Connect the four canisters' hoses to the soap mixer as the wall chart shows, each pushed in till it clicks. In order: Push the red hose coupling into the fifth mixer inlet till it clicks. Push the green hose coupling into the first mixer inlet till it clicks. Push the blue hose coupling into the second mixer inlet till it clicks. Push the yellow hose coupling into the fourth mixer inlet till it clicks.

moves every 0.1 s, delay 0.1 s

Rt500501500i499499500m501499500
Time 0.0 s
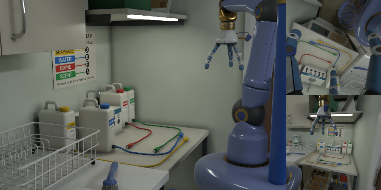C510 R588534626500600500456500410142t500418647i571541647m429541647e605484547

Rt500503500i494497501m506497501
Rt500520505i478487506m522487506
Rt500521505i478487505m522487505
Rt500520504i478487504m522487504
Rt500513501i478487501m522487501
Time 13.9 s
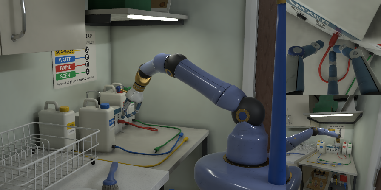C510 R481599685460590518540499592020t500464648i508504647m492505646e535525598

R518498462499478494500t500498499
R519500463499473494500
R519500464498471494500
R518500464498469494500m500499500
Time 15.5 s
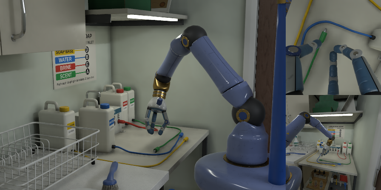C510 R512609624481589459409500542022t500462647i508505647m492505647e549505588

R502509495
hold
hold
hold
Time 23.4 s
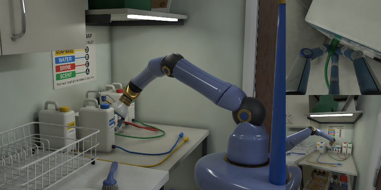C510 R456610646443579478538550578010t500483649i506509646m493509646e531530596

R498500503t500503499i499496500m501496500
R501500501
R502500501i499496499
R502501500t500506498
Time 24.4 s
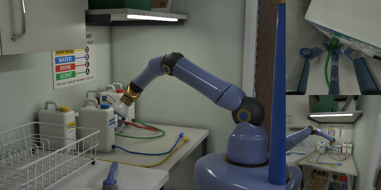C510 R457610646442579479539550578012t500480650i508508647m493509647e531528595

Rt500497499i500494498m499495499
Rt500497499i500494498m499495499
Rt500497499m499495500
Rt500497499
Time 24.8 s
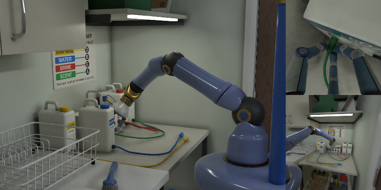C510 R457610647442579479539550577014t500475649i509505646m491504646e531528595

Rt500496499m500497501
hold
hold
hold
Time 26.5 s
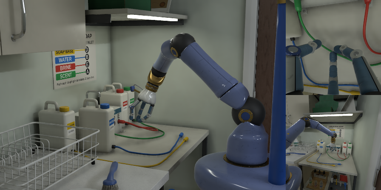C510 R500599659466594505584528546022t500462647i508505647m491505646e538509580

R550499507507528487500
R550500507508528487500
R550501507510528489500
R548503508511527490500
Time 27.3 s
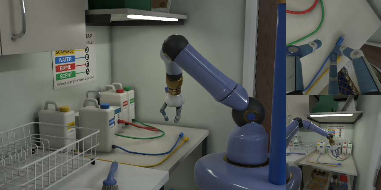C510 R543604666510591541596501474022t500462647i508505647m491505646e528515567

R519521504504506498500
R511515502
R505508500
hold
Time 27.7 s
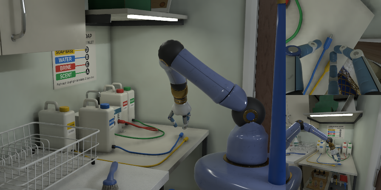C510 R549611668514589543595500468022t500462647i508505647m491505646e527517570

hold
hold
R500507500
R501514500500499500500
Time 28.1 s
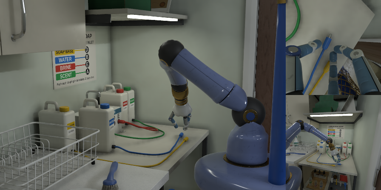C510 R549611667514589543595500468022t500462647i508505647m491505646e527517570

R501518500
R501519499500499500500
R500516500
R500511500
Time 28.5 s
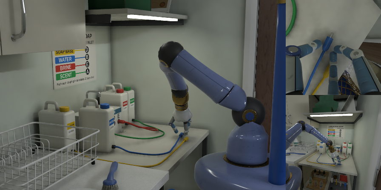C510 R550619667514589543595500470022t500462647i508505647m491505646e527519574

R500505500
Rm499501501
Rm496502502
Rm494502503
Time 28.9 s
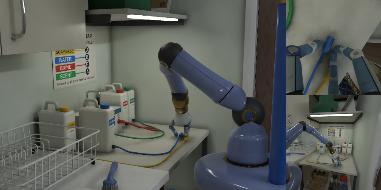C510 R550621667514589543595500470021t500462647i508505647m493504646e527519575

Rm493502503
Rt500511500i497498499m495501502
Rt500515502m501498499
Rt500515502m503497498
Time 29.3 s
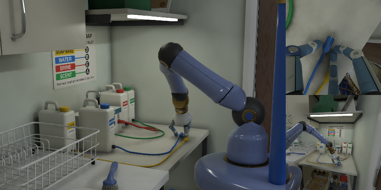C510 R550621667514589543595500470015t500470647i507504646m492505647e527519575

Rt500517500m505495497
Rt500520497m507495496
Rt500522495i497498498m508494495
Rt500525492i495494496m509492494
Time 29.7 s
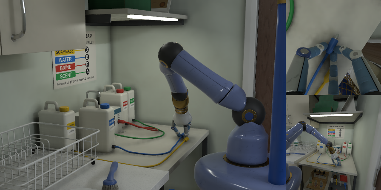C510 R550621667513589543595500470011t500479650i507507647m494506647e527519575

Rt500529486i493490493m509487492
Rt500533481i491485491m509482491
Rt500532480i488480488m508477488
Rt500532479i488477487m509477487
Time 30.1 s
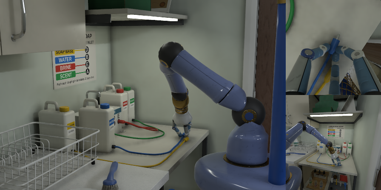C510 R550621667513589543595500470011t500483650i509509647m495510646e527519575

hold
hold
R500501500
R500499500
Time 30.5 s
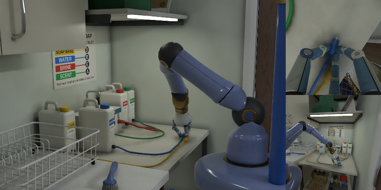C510 R550621667514589543595500470010t500483649i509509647m495509646e527519575

R498489499500499500500
R495477499499497501500t500509495m498489499
R488465496498488503500t500514493m498484498
R481459496498480505500t500519490m499482497
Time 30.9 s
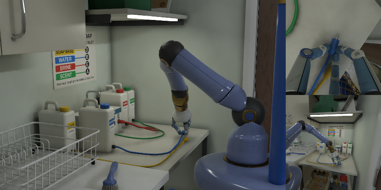C510 R548615667511590543597501474011t500480649i508506647m494507646e531513571

R480465495498482504500t500529485m501481495
R483477496498488502500t500533481m503481493
R489489498499494501500m505482491
hold
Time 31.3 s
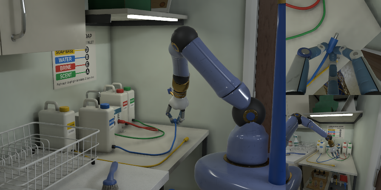C510 R539602665497591542600505497009t500479649i505505646m492503647e539504568

R500500500
hold
hold
hold
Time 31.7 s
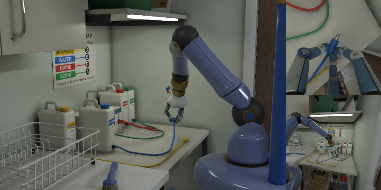C510 R539601665496591542600506497009t500480649i504507645m491504647e539504568

hold
hold
hold
hold
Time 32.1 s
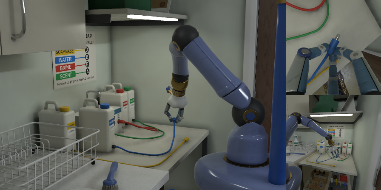C510 R539602665496591542600506497009t500480648i504507645m491504647e539504568

R491499498499499500500
R482498496498496500500
R472497495495488500500t500511498m505499498
R464496495492480501500t500518495m508497496
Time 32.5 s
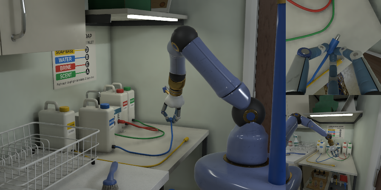C510 R532601663493592537600505505010t500480649i504507645m491505647e538505568

R461496495491475502500t500523492m511495494e504501515
R460497494491473503500t500528488m513493492
R460498494491472504500t500532483m513490491
R460498495492471505500t500534480m513487489
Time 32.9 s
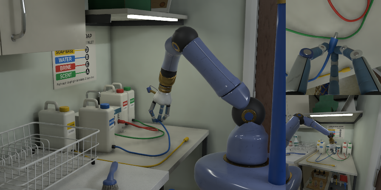C510 R512600659477596516588513546010t500482650i508507646m495508646e540506575

R459499495493471507500
R459499494494471508500
R459500494495472510500t500507496m498492499
R458502495495473511500t500512494m496486499
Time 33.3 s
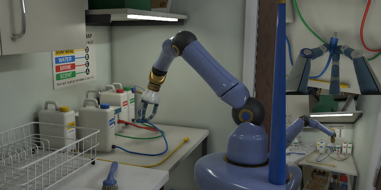C510 R493600656464593496559526576010t500480650i508505646m496507646e540510585

R457506495496476510500t500517490m495484498
R457510496497481509500t500527485m497483497
R460514497499490506500t500533481m498483496
R466517498t500533481m501484495
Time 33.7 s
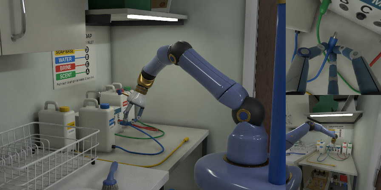C510 R475605654458589484538534586009t500479649i506505646m492504647e536521595

R476515498500499502500
R485511500
R493506501
hold
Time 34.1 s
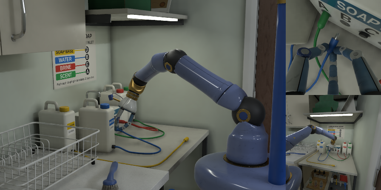C510 R470610654457589483537534586009t500480648i506506646m491504647e533527596

hold
hold
hold
hold
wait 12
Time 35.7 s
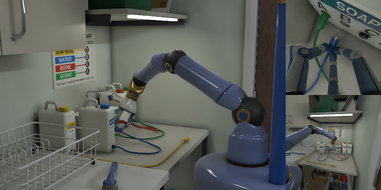C510 R470610654457589483537534586009t500480648i506506646m491504647e533527596

hold
hold
hold
hold
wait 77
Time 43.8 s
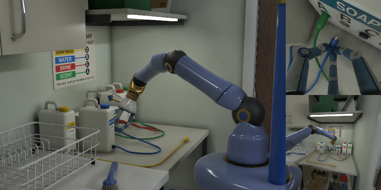C510 R470610654457589483537534586009t500480648i505506646m491504647e533527596

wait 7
R495500503499502499500
R491500505499503498500
R489501505499502498500
R490500504500502499500
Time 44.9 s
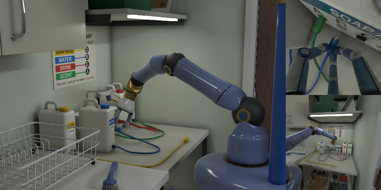C510 R467610655459589483540534585009t500480648i505506646m491504647e532531598

R491500505500501499500
R491499504
R492500503
R492499504
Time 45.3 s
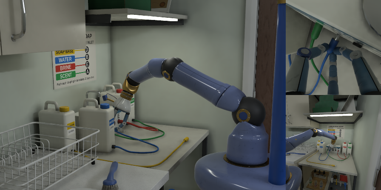C510 R464610656460590483541534585010t500480648i504506645m490504648e531535600

R491500505
R491500505
R491500506
R491499506
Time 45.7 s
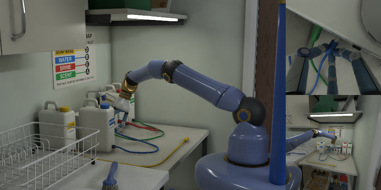C510 R462609657460590483540534585000t500491643i499501641m487496646e531537601

R495502503t500497503
R496499501m506496496
R495499502
R495499501
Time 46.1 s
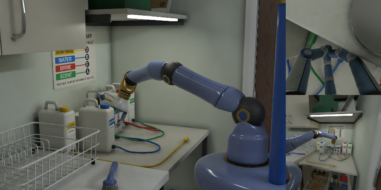C510 R461610659459590484542534584010t500486647i494496638m486488644e531539602

R494499500
R494499500
hold
R494499499
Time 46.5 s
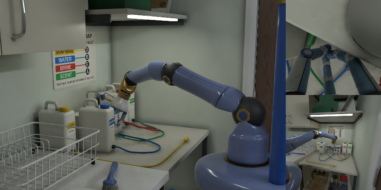C510 R460610659458589484542535584013t500486647i492495637m485486644e531539603

hold
R494499499500498499500
R495499498
R497499497
R499499497
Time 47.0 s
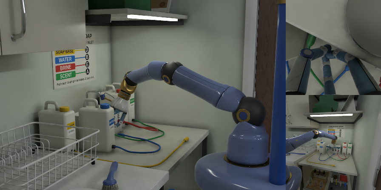C510 R460610659458589485543535584013t500486647i493495637m486486643e531538602

R499499497
hold
R498500498
hold
Rt500491499i508504507m504517503
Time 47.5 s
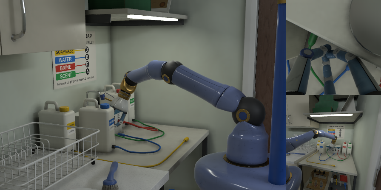C510 R461610658458590484542534584012t500486647i494494637m486486643e531538602

Rt500485499i516509511
Rt500485499i519511512m505516503
Ri521510510m505508500
Ri523509509
